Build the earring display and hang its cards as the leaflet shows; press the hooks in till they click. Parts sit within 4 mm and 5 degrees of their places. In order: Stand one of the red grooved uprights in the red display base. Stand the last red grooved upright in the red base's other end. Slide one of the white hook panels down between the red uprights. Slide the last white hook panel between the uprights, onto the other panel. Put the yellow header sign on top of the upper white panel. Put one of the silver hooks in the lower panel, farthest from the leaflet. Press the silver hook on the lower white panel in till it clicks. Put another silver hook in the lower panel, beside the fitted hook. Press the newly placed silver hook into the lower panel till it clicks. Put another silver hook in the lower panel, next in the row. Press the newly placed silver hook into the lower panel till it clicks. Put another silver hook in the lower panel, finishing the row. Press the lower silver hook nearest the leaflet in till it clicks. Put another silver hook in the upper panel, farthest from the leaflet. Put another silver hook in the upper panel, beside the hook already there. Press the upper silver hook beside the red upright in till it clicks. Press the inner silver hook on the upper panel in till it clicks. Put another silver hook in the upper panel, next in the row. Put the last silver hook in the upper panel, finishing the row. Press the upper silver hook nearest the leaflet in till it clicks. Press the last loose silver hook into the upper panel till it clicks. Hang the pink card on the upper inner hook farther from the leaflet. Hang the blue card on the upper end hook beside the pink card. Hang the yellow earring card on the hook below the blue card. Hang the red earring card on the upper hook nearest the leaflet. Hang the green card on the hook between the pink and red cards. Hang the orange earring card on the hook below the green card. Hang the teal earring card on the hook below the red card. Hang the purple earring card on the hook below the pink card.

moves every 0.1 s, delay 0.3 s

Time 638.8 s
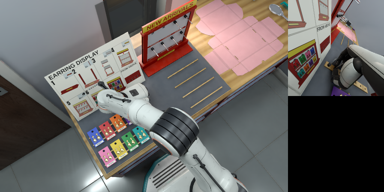C569 R491767350505600504582494557000t524549654i527578656m509562600r486557590l470556581e520632277

R502494500m500500496r500501496l500501497
R503487501499503503500t503521490m500500496r500501496l500501497
R506481502497506506500m500500496r500501496l500501497
R510475503495511510500
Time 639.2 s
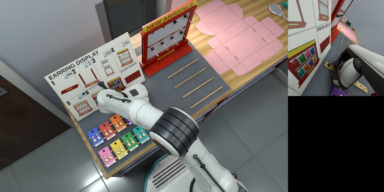C569 R491766350505600504582494557000t525549654i526578656m509562595r486558585l470558577e521632277

R513472505493514513500m500501497r499502498l500501498
R516473508492516515500
R518474510492518516500
R519476511492518516500
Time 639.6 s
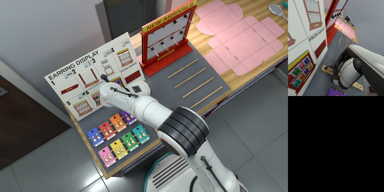C569 R493757351494600499589506546000t525549654i526578656m509562591r486559580l469559574e530625276

R520477511492517516500
R520478512492517516500
R520478513492518517500
R519480514492518517500
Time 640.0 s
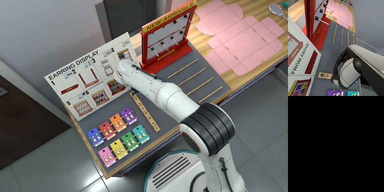C569 R499747355469595492593532520000t525549654i526578656m509563589r486560580l469559573e542620277

R519481515492517516500
R518481515492517516500
R518481515492517516500
R517482516492517516500
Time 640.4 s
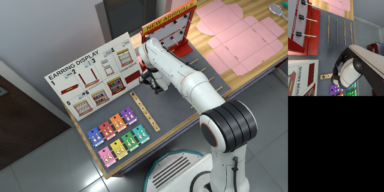C569 R506737361445583494583555490000t525549654i526578656m509563589r486560580l469559573e552618280

R516483516493518516500
R515484516493518517500
R514485516493517517500
R514485518492517516500
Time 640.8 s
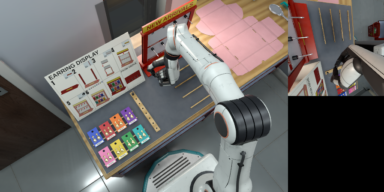C569 R512728369426567502562569463000t525549654i526578656m509563589r486560580l469559573e560619284

R513484518492517516500
R511485518493518517500
R510485518493518517500
R510486518493517516500
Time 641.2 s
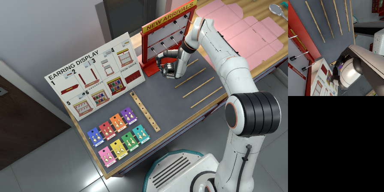C569 R517721378414548517531575441000t525549654i526578656m509563589r486560580l469559573e567621288

R509486519493517516500
R507486519493518517500
R506487520493518517500
R505487520494518516500
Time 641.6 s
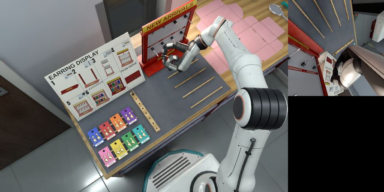C569 R522713387412530536495571429000t525549654i526578656m509563589r486560580l469559573e573624292

R504487520493518516500
R503488519493517516500
R501490519494516515500
R499491516495514513500
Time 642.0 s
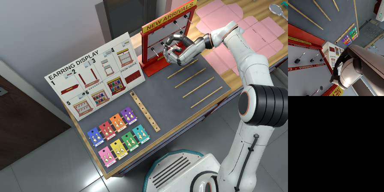C569 R524707398419514557460557428000t525549654i526578656m509563589r486560580l469559573e577626294

R498493513496512510500
R497495510497509508500
R497496507498507506500
R497498504498505504500
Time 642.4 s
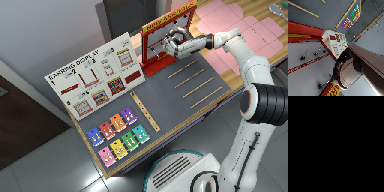C569 R525702408431505573434538435000t525549654i526578656m509563589r486560580l469559573e578627294

R498498501499503503500
hold
R500499499
hold
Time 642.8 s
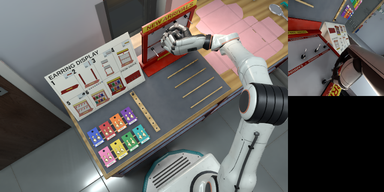C569 R525701412438503579425530441000t525549654i526578656m509563589r486560580l469559573e577627295

Rt503521489i503483491m500501500r500501499
hold
hold
Ri499482490
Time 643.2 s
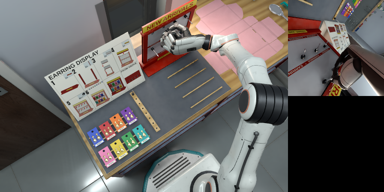C569 R525700412439502579425530441000t525550654i527578656m509563589r486560580l469559573e577627295

hold
R499499498t505517492i498486492m500500499r500501499l500500499
Rt505512494i500490495m500501498r499502498l500501498
R499498498t504509495i499492496
